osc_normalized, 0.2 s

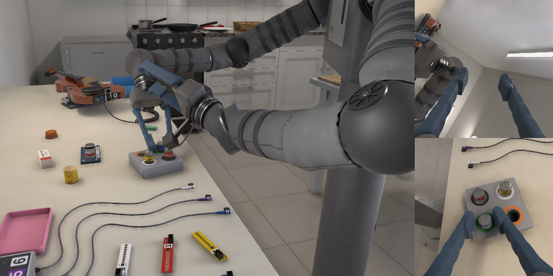R 532 70 53, -35 57 -74, 85 53 0, 32. L 523 155 245, 79 -57 23, 15 54 83, 54. Camera 298 943 420, 11 -92 -36, -99 -13 1

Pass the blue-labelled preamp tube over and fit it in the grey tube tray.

[0.019, -0.028, 0.085, 0.000, 0.000, 0.000, 0.48, 0.000, 0.000, 0.000, 0.000, 0.000, 0.000, 0.13]
